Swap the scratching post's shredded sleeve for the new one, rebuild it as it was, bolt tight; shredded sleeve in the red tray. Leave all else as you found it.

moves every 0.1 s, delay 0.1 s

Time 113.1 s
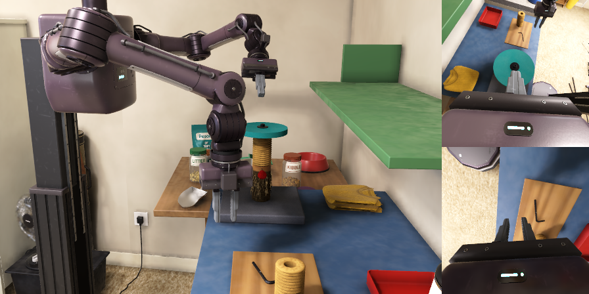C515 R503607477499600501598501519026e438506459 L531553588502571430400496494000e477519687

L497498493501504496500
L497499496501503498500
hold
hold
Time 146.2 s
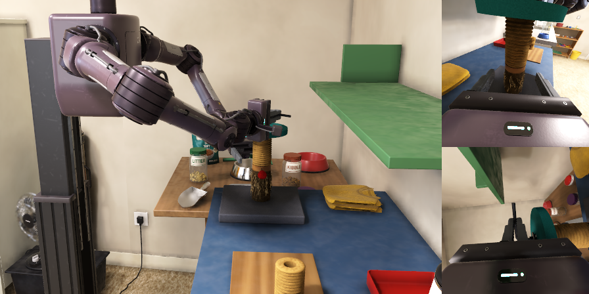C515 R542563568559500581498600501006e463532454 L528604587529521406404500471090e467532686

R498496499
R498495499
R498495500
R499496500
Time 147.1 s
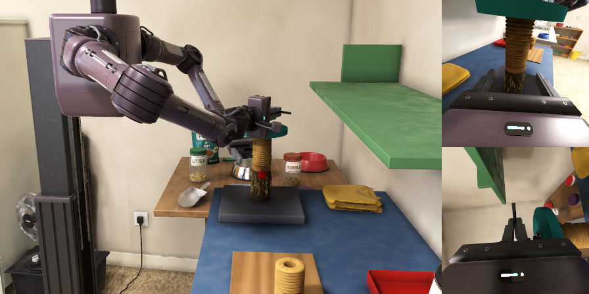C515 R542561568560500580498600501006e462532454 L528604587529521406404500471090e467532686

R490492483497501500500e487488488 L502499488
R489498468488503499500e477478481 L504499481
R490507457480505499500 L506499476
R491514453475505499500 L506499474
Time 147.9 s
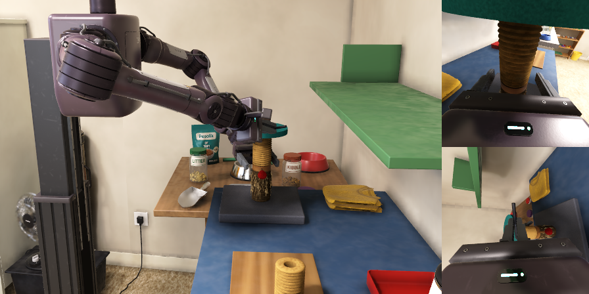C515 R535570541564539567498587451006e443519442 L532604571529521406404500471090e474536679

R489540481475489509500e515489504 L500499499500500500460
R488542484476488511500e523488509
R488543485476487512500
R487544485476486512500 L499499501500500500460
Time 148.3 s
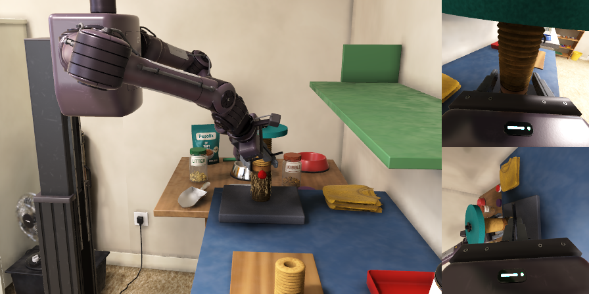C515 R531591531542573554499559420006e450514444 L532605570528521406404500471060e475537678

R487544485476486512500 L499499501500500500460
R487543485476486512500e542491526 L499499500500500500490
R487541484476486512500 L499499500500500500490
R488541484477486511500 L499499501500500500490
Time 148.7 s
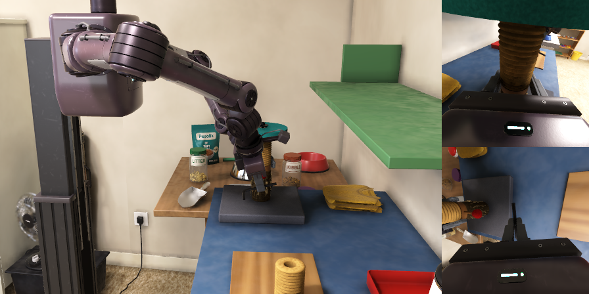C515 R526610524518594530511528405006e467511455 L533605570528521406404500471057e475536677

R488542484477486511500
R490542486480488510500e537507541 L499497500
R492542489485491508500 L499494500
R495539494492495504500 L499489500
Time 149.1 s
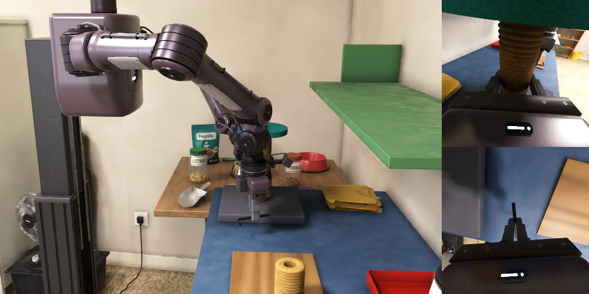C515 R522629518500600503526502404006e481515471 L533604571529521407404499471057e475536678

R496533498 L498486500
R497522499 L498488500
R498510499500500499516 L498492500
R499503500 L499495500
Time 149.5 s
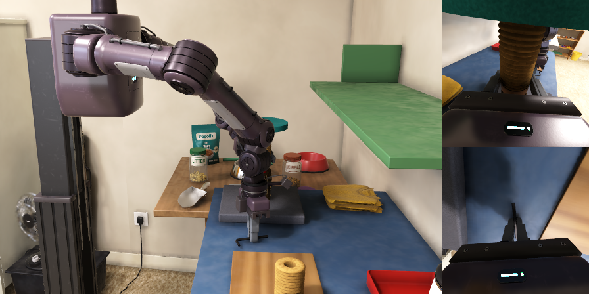C515 R521640518500600500528500404006e483522475 L533600570529521407404500471057e474534680

hold
hold
hold
hold
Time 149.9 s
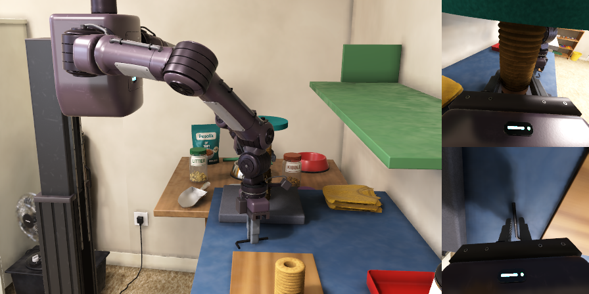C515 R521640518500600500528500404022e483522475 L533599571528521406404500471057e474534680

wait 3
L498498500
L498499501
hold
L498499501
hold
hold
R499489500 L498489501
R499478501500500499540e499486497 L498477501
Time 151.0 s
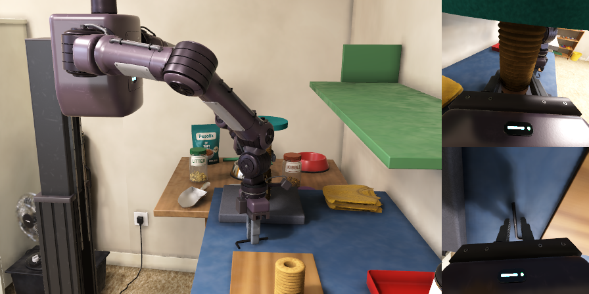C515 R521640518500600500528500404022e483521474 L533599571529521407404500471057e474533680

R497470505501500497540e495484491 L498461501
R494469510502500495540e491492485 L497452501499500499500
R494473516503499490540e488497483 L498448501e491478511
R492481522504499487540e490499486 L498447502
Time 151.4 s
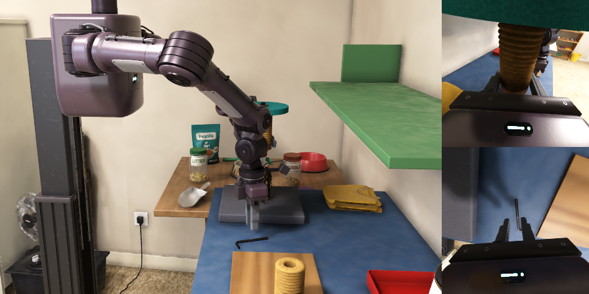C515 R521627521506600503528501404039e479516468 L533583571529521407405500470057e469525686

R492487527505499485540 L499450505
R491490528506498483530 L499458511
R491490530506498483500 L502473527
R490490529506498483500e497505496 L505488541
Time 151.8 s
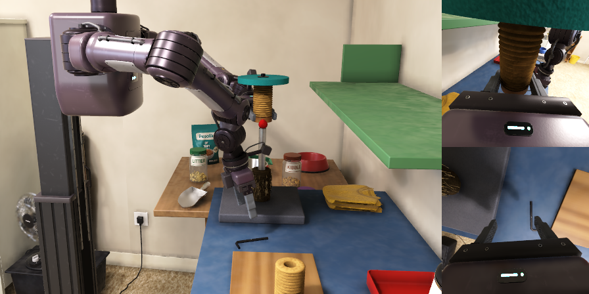C515 R517622532529595511531502405090e475517463 L533563574529520406404500471057e461518691

R491490529506498483500e499506498 L507496549
R491489529506498483500e500508500 L507498550
R490489528506498483500e501509503 L507498549
R489489527506498483500e500514501 L506498547
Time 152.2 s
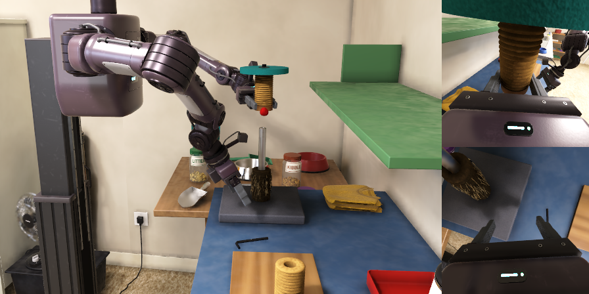C515 R513617545551583520534502406090e475520463 L536562596529520406404500471057e449517696

R490489526506498483500e502515504 L504498536
R491490524506499484500 L502499524
R494492524505499485500 L501499513
R499494525505499486500e530500547
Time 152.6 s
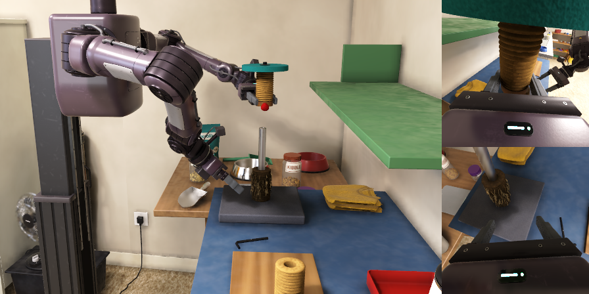C515 R509613557569567527536501407090e481524471 L537561610529520406404500470057e445517698

R507499523505499488500e521510541
R515505521504499491500e509522525
R519509516e498527506
R518510509501500498500e491526494
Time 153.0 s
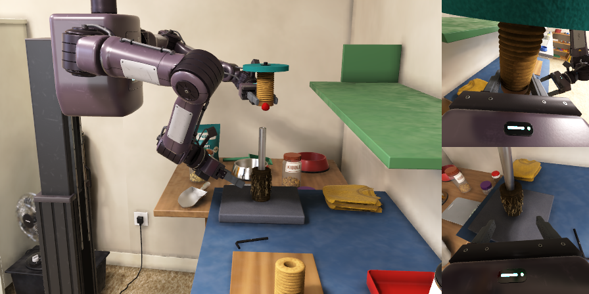C515 R513614566577555532538500407090e487528483 L538562611529520406404500471057e445517698

R511507503501500499500e492518493 L498498498
R504503500e496508496
Re498503498
hold
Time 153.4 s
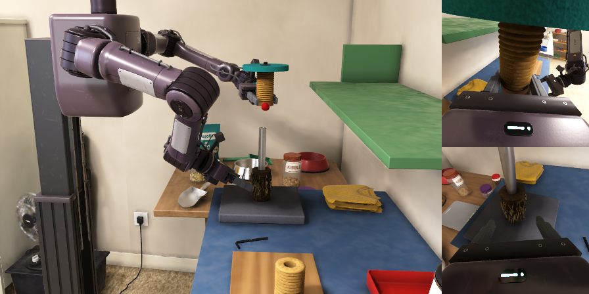C515 R518617569578553532538501407090e484536481 L538561611529520406404500471057e445517698

hold
hold
R503499501
R509498504e494509494
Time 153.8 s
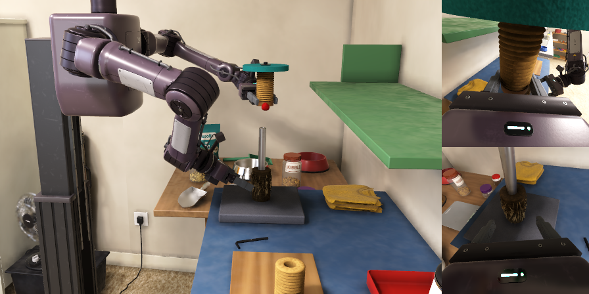C515 R518617569578553532538501407090e484536481 L538562611529520406404500471057e445517698

R516499506e492514493
R521499507e494512496
R523499508
R523499508500500499500
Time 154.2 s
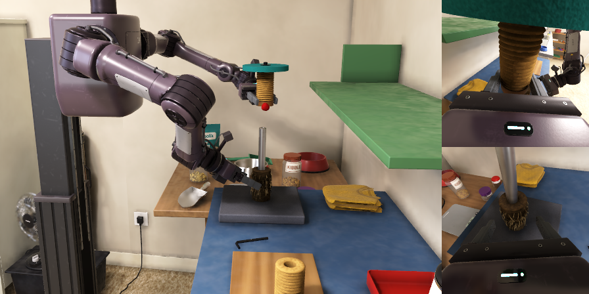C515 R527617572578553532538500407090e481540480 L538562611529520406404500471057e445517698

R517499507
R511498505
R505498502
hold
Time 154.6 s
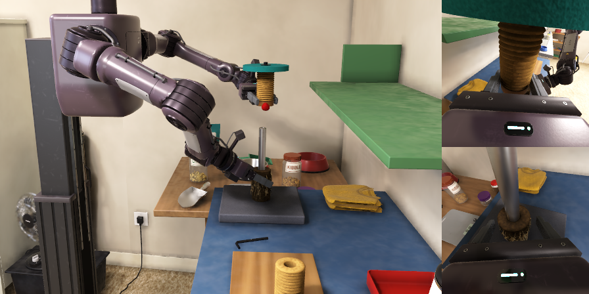C515 R534617575579553532537500407090e482542481 L538562611529520406404500471057e445517698

hold
R498499499500500500460
R498499499500500500460
R499500500500500500460
hold
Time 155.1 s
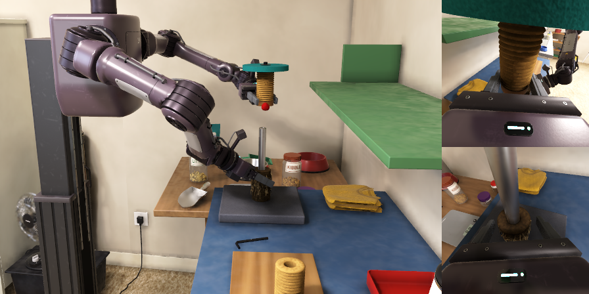C515 R534617575579553532537500407089e481542481 L538562611529520406404500471057e445517698

R498499499500500500460
R498499498500500500460
R499499498500500500460
R499499499500500500490
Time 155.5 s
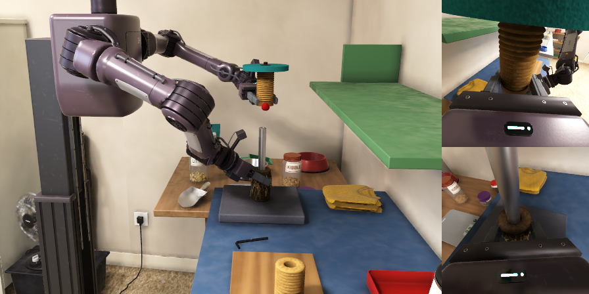C515 R534617576579553532537500407056e481542481 L538562611529520406404500471057e445517698

R499499499500500500490
R499499499500500499490
hold
hold
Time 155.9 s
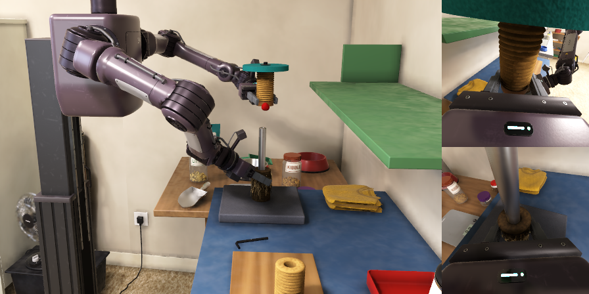C515 R534617576579553532538500407055e481542481 L538562611529520406404500471057e445517698

R499499499500500500500
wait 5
R499498498
hold
hold
R499494498
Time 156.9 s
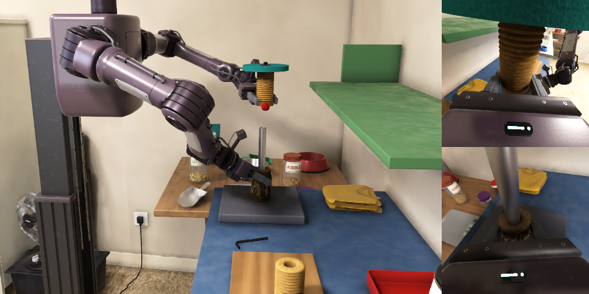C515 R534617576579553532538500407055e481542481 L538562611529520406404500471057e445517698

R499488498
R499475498e499490491
R499461498e497488486
R499451498e493491483
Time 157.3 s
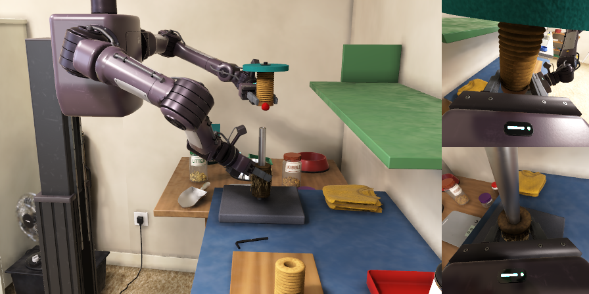C515 R534609576578553532538500407055e481539477 L538562611529520406404500471057e445517698

R499447499e491496483
R499444499e490503487
R499444499e491510492
R499444499e496513501
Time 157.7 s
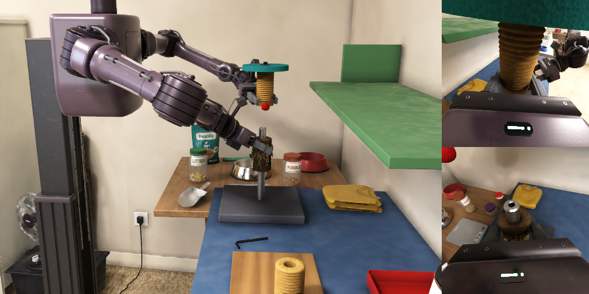C515 R534586576579553532538500407056e476539471 L538561611529520406404500471057e445517698

R499444499e502515512
R499444499e510514522
R500446497e516505528
R504457488500502500500e514492517
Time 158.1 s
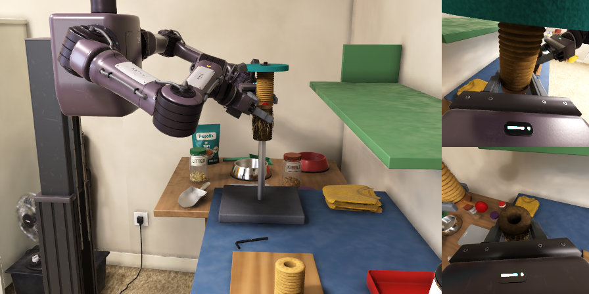C515 R534562575579553532538500408056e479544478 L538562611529520406404500471057e445517698

R510470476500505500500e507483500
R515487463500506500500e493488481
R520499452500508500500e482497469
R522504448500509500500e478500468
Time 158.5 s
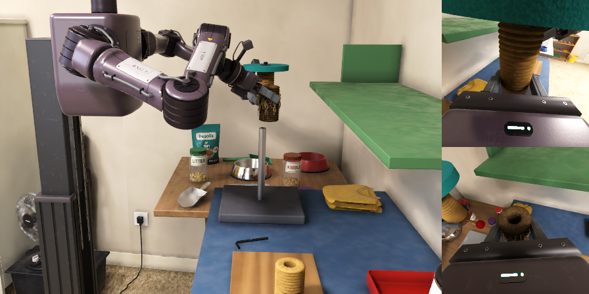C515 R539552566580553527532500405055e479539475 L538562611529520406404500471057e445517698

R522504449500509500500e477499470
R522505450500508499500e475497472
R521506450500508499500
R521507450500509500500
